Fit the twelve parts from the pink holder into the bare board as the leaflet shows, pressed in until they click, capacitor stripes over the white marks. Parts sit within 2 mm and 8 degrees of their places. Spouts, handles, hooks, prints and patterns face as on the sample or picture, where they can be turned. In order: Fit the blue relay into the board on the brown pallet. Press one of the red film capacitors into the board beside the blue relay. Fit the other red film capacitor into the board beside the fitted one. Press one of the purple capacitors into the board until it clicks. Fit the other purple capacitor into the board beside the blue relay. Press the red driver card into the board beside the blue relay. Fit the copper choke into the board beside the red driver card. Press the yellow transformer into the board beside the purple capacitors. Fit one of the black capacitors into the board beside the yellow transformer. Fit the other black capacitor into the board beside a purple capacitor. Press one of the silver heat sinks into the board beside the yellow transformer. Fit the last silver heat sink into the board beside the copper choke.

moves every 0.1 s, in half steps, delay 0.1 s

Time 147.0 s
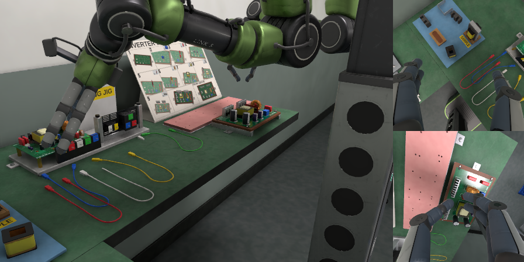C521 R546565559508600499599492486018t500482645i512517647m488517647e599520482 L443552386452587486483506598126t500575645i512426647m488426647e544518421

R502478496525412523500
R500492500518440514500
R500498500510466508500
hold
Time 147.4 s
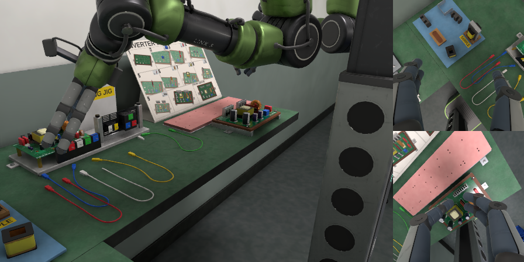C521 R545561559491599513594504534018t500482645i512517647m488517647e598520478 L443552386452587486483506598126t500575645i512426647m488426647e544518421

hold
hold
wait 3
R502502501
hold
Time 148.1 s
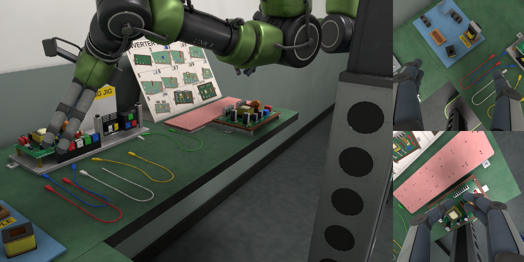C521 R545561559490599514593504538018t500482645i512517647m488517647e598520478 L443552386452587486483506598126t500575645i512426647m488426647e544518421

hold
hold
hold
hold
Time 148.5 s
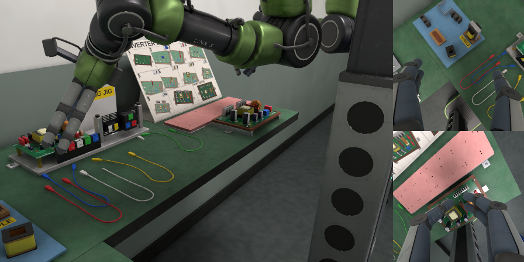C521 R545562559490599514593504538018t500482645i512517647m488517647e598520478 L443552386452587486483506598126t500575645i512426647m488426647e544518421

hold
hold
hold
hold
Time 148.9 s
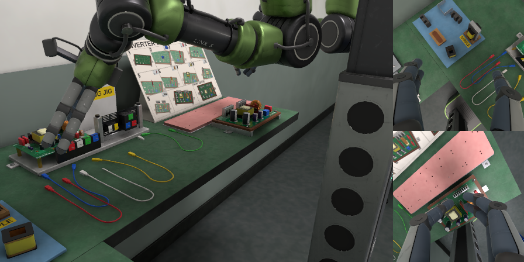C521 R545562559490599514593504537018t500482645i512517647m488517647e598520478 L443552386452587486483506598126t500575645i512426647m488426647e544518421

done
